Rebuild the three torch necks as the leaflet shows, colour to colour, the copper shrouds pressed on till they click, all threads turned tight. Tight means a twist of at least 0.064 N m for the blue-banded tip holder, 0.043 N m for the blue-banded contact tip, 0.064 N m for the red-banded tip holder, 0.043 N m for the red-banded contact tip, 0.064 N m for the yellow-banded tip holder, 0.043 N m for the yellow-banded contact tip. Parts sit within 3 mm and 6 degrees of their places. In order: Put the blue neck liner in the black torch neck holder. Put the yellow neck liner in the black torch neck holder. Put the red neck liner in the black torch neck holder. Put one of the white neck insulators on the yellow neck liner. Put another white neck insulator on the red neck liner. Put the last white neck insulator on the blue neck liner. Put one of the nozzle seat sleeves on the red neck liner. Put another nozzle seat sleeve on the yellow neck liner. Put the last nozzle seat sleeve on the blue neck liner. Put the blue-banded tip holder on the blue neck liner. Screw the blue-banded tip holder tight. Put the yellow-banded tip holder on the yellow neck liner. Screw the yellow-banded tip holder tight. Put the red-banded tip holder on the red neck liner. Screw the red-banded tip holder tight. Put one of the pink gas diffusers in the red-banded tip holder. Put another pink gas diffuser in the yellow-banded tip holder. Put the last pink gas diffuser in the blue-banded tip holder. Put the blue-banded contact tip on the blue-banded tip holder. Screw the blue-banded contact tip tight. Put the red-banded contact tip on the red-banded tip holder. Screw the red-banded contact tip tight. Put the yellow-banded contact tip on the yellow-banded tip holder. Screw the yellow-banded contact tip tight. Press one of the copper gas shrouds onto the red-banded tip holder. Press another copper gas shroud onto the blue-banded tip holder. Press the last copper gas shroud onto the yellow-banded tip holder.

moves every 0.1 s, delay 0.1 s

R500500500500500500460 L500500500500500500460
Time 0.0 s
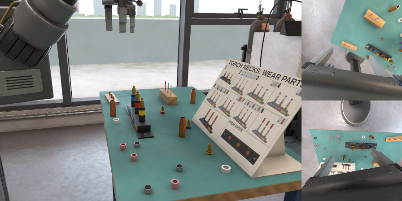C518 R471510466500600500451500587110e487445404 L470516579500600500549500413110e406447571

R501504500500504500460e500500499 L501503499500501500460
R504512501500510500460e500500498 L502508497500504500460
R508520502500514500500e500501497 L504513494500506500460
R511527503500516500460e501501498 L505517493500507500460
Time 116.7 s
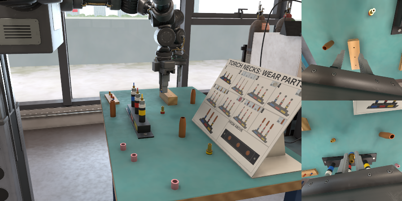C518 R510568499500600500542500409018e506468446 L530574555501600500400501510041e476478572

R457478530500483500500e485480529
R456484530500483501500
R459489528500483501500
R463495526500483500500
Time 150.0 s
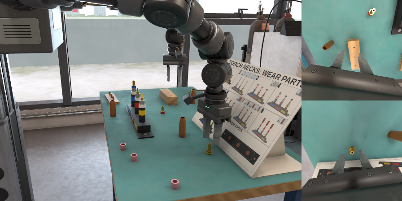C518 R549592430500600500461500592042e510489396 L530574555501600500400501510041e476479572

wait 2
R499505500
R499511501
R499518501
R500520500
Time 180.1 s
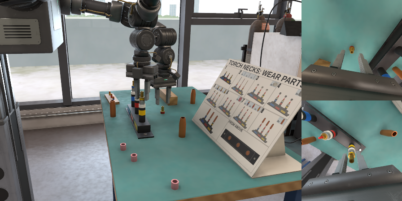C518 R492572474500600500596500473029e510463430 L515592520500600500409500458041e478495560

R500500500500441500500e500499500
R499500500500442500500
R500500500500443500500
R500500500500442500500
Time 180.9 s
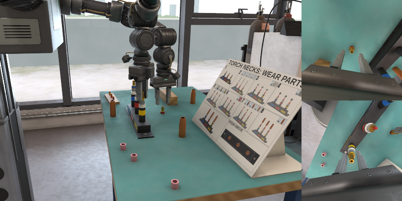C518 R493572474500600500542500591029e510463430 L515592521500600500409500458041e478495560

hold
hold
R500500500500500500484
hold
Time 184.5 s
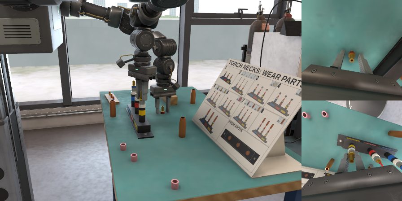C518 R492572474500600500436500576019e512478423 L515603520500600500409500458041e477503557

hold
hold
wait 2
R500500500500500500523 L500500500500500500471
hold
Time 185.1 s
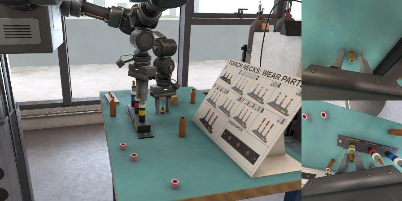C518 R492572474500600500436500577019e512478423 L515603520500600500409500458041e477503557

hold
hold
hold
hold
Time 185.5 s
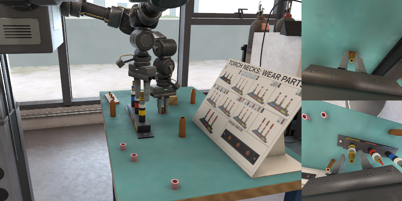C518 R493572474500600500436500577042e512478423 L515603520500600500409500458018e477503557

R500497500500498500500 L500497500
R500491500500495500500 L500492500500499500500
R500483500500493500500 L498483498500496500500
R499474500500492500500e499473499 L494474496500493500500
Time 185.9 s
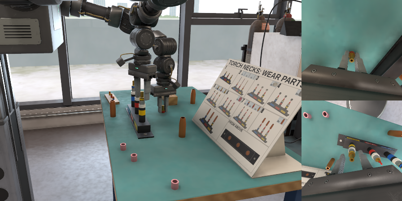C518 R493569474500600500432500573042e512476423 L515600520500600500410500456018e477501558

R499472495500491500500e497463497 L489464492500490500500
R498476486500491500500e497466489 L485456488500489500500e503472510
R497486472500492500500e499480475 L480452484500489500500e506462505
R497494457500492500500e500492460 L479450481500489501500e506451499
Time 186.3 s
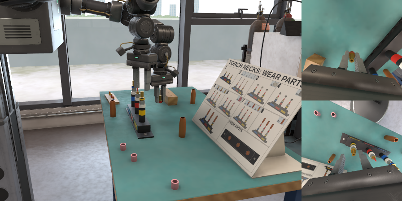C518 R492560469500600500424500565042e511464418 L509584516501600500417501444018e478491562

R496506446500492500500e499503451 L477452479500489501500e505448492
R496515443500492500500 L475454477500489501500e502454490
R495524444500492500500 L472458475500489501500e501458486
R496530448500491500500 L469465474500489501500e500465486
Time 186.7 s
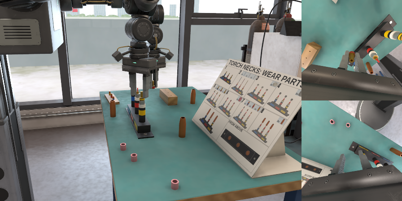C518 R491565448500600500417500556042e510468398 L500566507501600500426501432018e479472559

R496535451499491500500e491535449 L469475474500489501500e500472482
R496539453499492500500 L471487476500489501500e500480479
R497540455499492500500 L478497480500490501500
R497541459500492500500 L485508487500491501500
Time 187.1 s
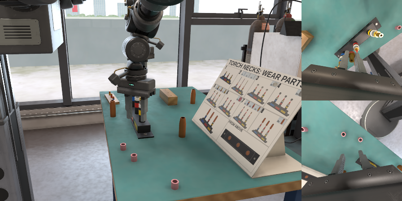C518 R489580429500600500411500546042e506481379 L489559498500600500437501422018e479464552

R497538467500491500500 L492514493500493501500
R498534477500491500500 L497513499
R499526487500493500500 L499509501
R499518495
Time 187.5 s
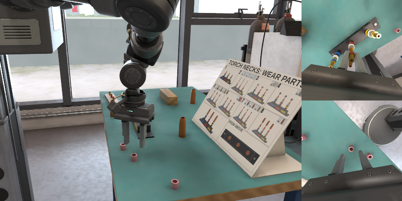C518 R489593419500600500406500535042e500492368 L487564496499600501442500418018e480468550

R500510499500499499500 L500501500
hold
R500501500
hold
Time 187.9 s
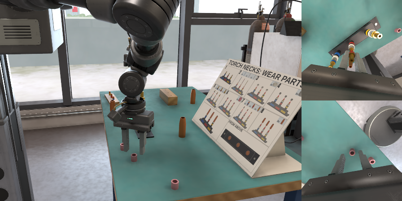C518 R489596419500600500406500534042e499494368 L487564496500600500442500418018e480468550

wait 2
L500506500
L500513501
L500516501
L500514501
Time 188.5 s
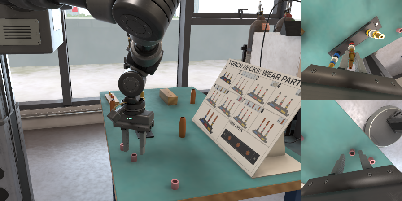C518 R489596419500600500406500534042e499494368 L487568496499600500442500418018e481471549

L500510500
L500506500
L500503500
hold
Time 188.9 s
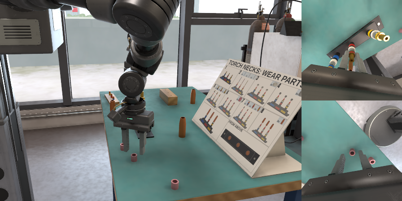C518 R489596419500600500406500534042e499494368 L487571496500600500442500418018e481473549

hold
L500501500500522500500
L500501500500543500500e500490497
L500501500500556500500
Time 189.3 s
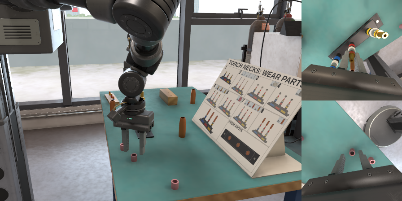C518 R489596419500600500406500534042e499494368 L487571496500600500423500437018e481472549

L500501500500558500500e499486492
R500500500 L500501500500558500500
L500501500500557500500
L500501500500557500500e499488493
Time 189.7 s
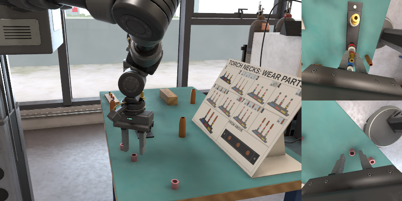C518 R489596419500600500406500534042e499494368 L487571496500600500400500509018e480467546

L499501500500558500500
L499501500500558500500
L499501500500558500500e498487490
L499501500500557500500e499493494
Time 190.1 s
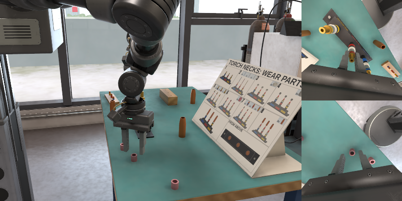C518 R489596419500600500406500534042e499494368 L487571496500600500444500583018e480462543

L499501500500558500500
L499501500500558500500e500500499
L499502500500557500500e501504502
L499502500500558500500
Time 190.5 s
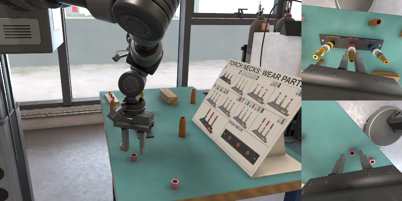C518 R489596419500600500406500534042e499493368 L487571496500600500510500600018e480461542

L499502500500557500500e501505502
L499502500500558500500
L499502500500557500500e500502500
L499502500501558500500e500501498
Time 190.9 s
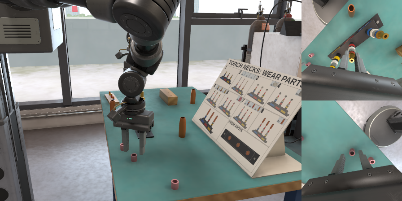C518 R489596419500600500406500534042e499493368 L487571496500600500577500564018e480461542

L499502500501558500500
L499502500500558500500e501505502
L499502500500558501500
L499502500500558501500e501505503
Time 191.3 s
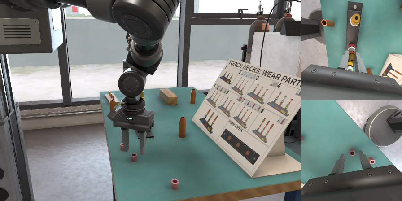C518 R489596419500600500406500534042e499493368 L487571496500600500600500491018e480461542

L499502500500558500500
L500502500500557500500e500502500
L500502500501557500500e501504500
L500502500501557500500
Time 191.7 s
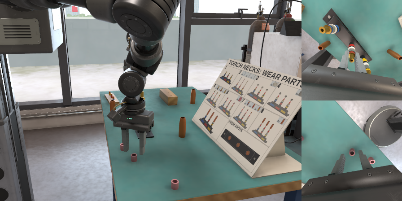C518 R488596419500600500406500534042e499494368 L487571496500600500564500423018e480461542

L500502500500554500500
L500501500500536500500
hold
hold
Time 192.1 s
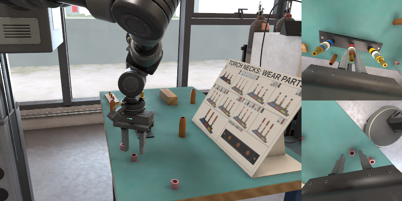C518 R489596419500600500406500534042e499493368 L487571496500600500518500402018e479460541

hold
L500502500500500500510
hold
hold
hold
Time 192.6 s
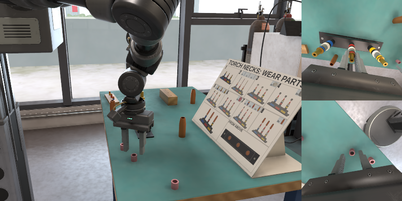C518 R489596419500600500406500534042e499493368 L487572496500600500518500402028e480460541

L500500500500496500500
L499499500500477500500
L499499500500455500500
L500499501500443500500
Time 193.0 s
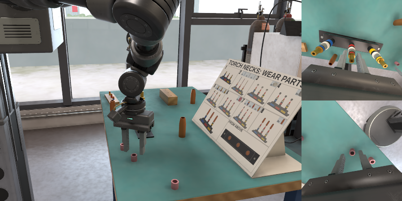C518 R489596419500600500406500534042e499493368 L487572496500600500536500407028e480462542

L501500501500440500500
L501500501500440500500e501510507
L500500500500439500500
L499500499500439500500
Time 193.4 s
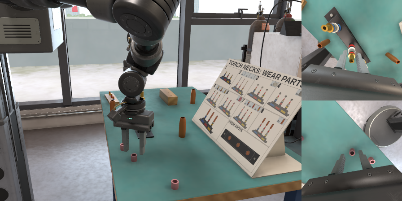C518 R489596419500600500406500534042e499494368 L487572496500600500596500472028e480466546

L499500500500440500500
L500500501500440500500
L500500500500440500500
L500500500500439500500
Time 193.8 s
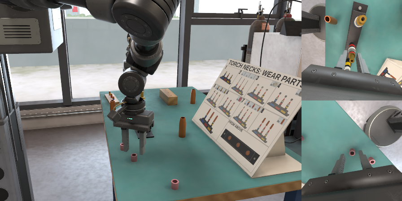C518 R489596419500600500406500534042e499493368 L487572496500600500591500542028e481472549

L500500500500439499500e500511504
L500500500500439499500
L499500500500440500500
L500500500500440500500e500504501
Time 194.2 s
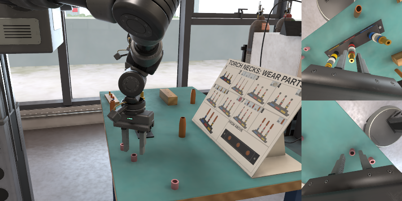C518 R489596419500600500406500534042e499493368 L487572496500600500530500596028e481477551

L500500501500440500500e500499500
L500499500500440500500
L500499500500440500500e500499500
Re500500500 L500500500500439500500e500498499
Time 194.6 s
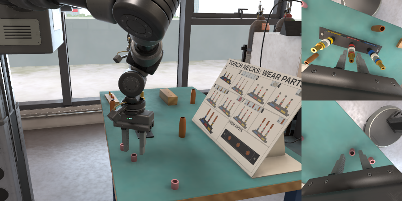C518 R489596419500600500406500534042e499494368 L487571496500600500450500587028e481477551

L499500500500440500500e500499499
L499500500500440500500e500497498
L500500500500440500500
L500499500500440500500e500499500
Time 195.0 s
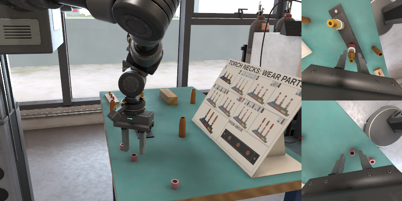C518 R489596419500600500406500534042e499493368 L487572496500600500403500522028e481477550

L500500500500440500500e501499501
Re500500501 L500500500500440500500e500500501
L500500500500439500500e500496498
L499501500500439500500
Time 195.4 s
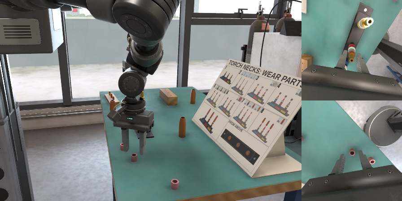C518 R489596419500600500406500534042e499494368 L487572496500600500417500444028e481477550

Re500499500 L500499500500443500500e500503502
L500500500499462500500
hold
L499500500500497500500
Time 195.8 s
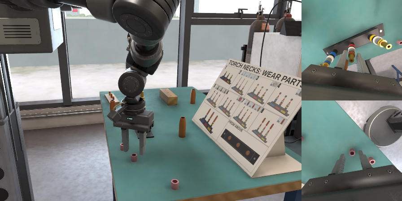C518 R489596419500600500406500534042e499493368 L487572496500600500467500406028e481478551

hold
hold
hold
L500500501500500500484
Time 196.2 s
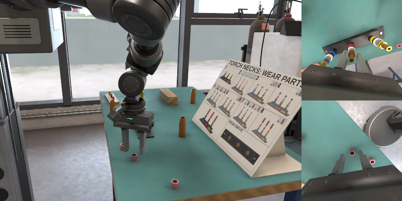C518 R489596419500600500406500534042e499493368 L487571496500600500468500405028e481478551

hold
hold
hold
L500500500500513500500
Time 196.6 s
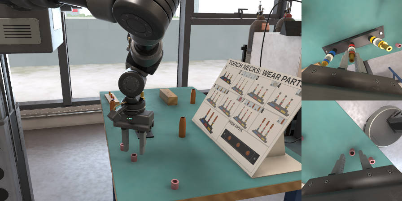C518 R489596419500600500406500534042e499493368 L487571496500600500468500405018e481478551

L500500500500534500500
L500500500500552500500e500488495
L500500500500559500500
L500500500500560500500
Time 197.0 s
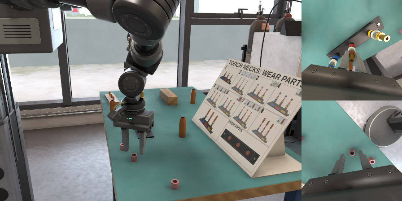C518 R489596419500600500406500534042e499493368 L487571496500600500427500432018e481474550

L500500500500560500500
L500500500500560500500e499485492
L500500500500561500500
L500500500500561500500
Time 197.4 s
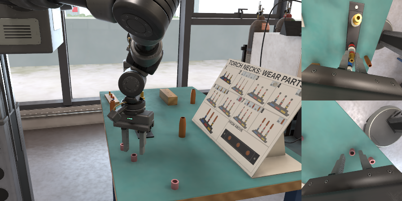C518 R489596419500600500406500534042e499494368 L487572496500600500400500507018e481469547

L499500500500560500500
L499500500500560500500e499486491
L499500500500560500500
L499500500500560500500
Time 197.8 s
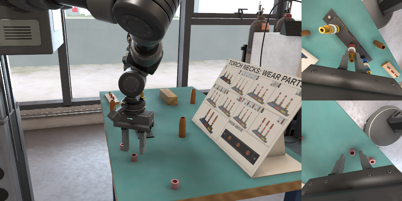C518 R489596419500600500406500534042e499493368 L487572496500600500437500577018e480464544

L499500500500561500500
L499500500500561500500e499494496
L499500500500560500500
L499500500500560500500e500500499
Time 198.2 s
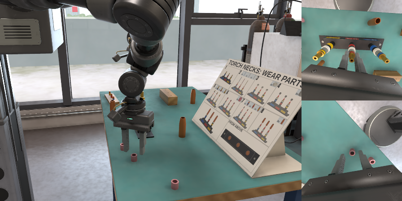C518 R489596419500600500406500534042e499493368 L487572496500600500514500599018e480461542

L499500500500561500500e500500499
L499500500500560500500e501503502
L499500500500561500500e501502501
L499500500500560500500e500501501
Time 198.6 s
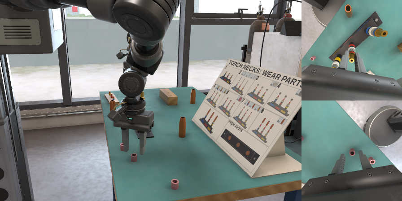C518 R489596419500600500406500534042e499493368 L487572496500600500582500557018e480462542

L499500500500560500500e500502501
L499500500500560500500
L499500500500560500500e500500501
L499500500500560500500
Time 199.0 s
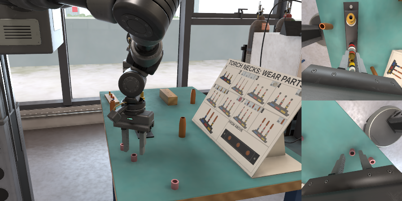C518 R489596419500600500406500534042e499493368 L487572496500600500598500479018e480461542

L500500500500561500500e501504503
L500500500500560500500
L500500500500561500500
L500500500500548500500
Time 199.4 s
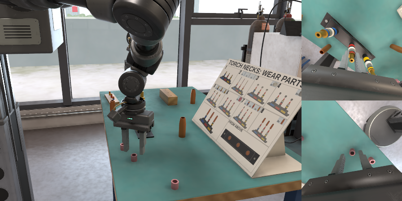C518 R489596419500600500406500534042e499493368 L487572496500600500551500414018e480461541

L500500500500526500500
L500500500500508500500
hold
hold
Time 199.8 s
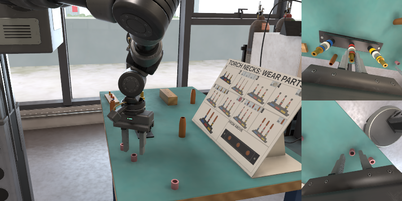C518 R489596419500600500406500534042e499493368 L487572496500600500520500402018e479459541

L500500500500500500510
hold
hold
hold
L500500500500496500500
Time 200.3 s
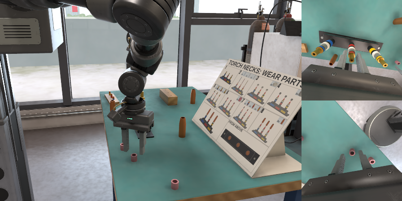C518 R489596419500600500406500534042e499493368 L487572496500600500520500402028e479459541

L499500500500477500500
L499500501500456500500
L500500501500444500500
L501500500500441500500
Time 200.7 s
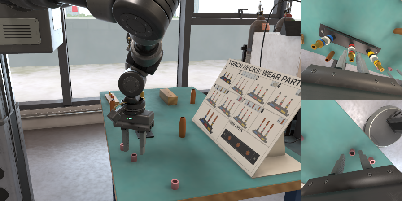C518 R489596419500600500406500534042e499493368 L487572496500600500556500417028e480463543

L500500500500440500500
L500500500500439500500
L499500500500440500500
L500500500500440500500
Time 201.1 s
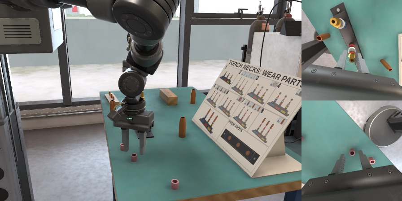C518 R489596419500600500406500534042e499493368 L487572496500600500599500484028e481468547

L500500500500440500500e501511506
L500500500500440500500
L500500500500440499500
L499501500500440500500
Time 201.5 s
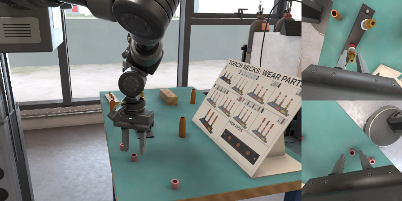C518 R489596419500600500406500534042e499493368 L487572496500600500579500562028e481473549

L500500500500440500500
L500500500500440500500
L500500500500440500500e500502501
L499500500500440500500e500497499
